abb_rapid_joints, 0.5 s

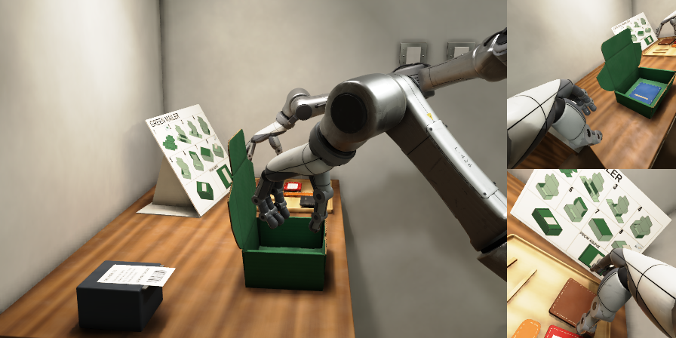R joints 40 66 -47 70 67 -42 19, 723 -600 83, 0 0 -100, 100 -9 0, 103, tips 9 -9 133, 25 107 136, 7 112 136, -11 113 132. L joints 19 36 6 124 61 -92 13, 574 302 203, -3 -27 -96, -91 41 -9, 40, tips 14 -22 134, 25 -79 135, 7 -79 135, -11 -79 131. Torso joints 778. Base. Camera 538 1118 463, 12 -97 -22, -99 -13 -1
T_ROB_R: MoveAbsJ [40.2,66.1,-46.6,69.5,66.9,-42.4,18.6], vmax, fine, tool0;
T_ROB_R: g_MoveTo 102.9;
T_ROB_R: Set_thumb [8.9,-9.4,132.8];
T_ROB_R: Set_index [24.6,107.0,136.4];
T_ROB_R: Set_middle [6.7,112.4,135.7];
T_ROB_R: Set_ring [-11.1,113.0,131.6];
T_ROB_L: MoveAbsJ [18.7,36.4,5.6,124.0,60.6,-92.4,12.8], vmax, fine, tool0;
T_ROB_L: g_MoveTo 40.2;
T_ROB_L: Set_thumb [13.9,-22.3,134.4];
T_ROB_L: Set_index [24.8,-78.7,135.2];
T_ROB_L: Set_middle [6.7,-78.9,135.2];
T_ROB_L: Set_ring [-11.1,-79.5,131.1];
Set_torso [778.3];
Set_base [0.0,0.0,0.0];

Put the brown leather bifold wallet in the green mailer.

T_ROB_R: MoveAbsJ [37.0,63.1,-46.9,68.4,61.8,-38.1,21.6], vmax, fine, tool0;
T_ROB_R: g_MoveTo 91.8;
T_ROB_R: Set_thumb [9.9,-2.9,133.8];
T_ROB_R: Set_index [24.5,107.6,135.3];
T_ROB_R: Set_middle [6.7,106.4,135.2];
T_ROB_R: Set_ring [-11.1,106.9,131.6];
T_ROB_L: MoveAbsJ [18.7,36.4,5.6,123.9,60.7,-92.4,12.8], vmax, fine, tool0;
T_ROB_L: g_MoveTo 40.6;
T_ROB_L: Set_thumb [13.8,-21.7,134.4];
T_ROB_L: Set_index [24.9,-79.1,135.1];
T_ROB_L: Set_ring [-11.3,-78.9,131.1];
Set_base [0.0,0.1,0.0];
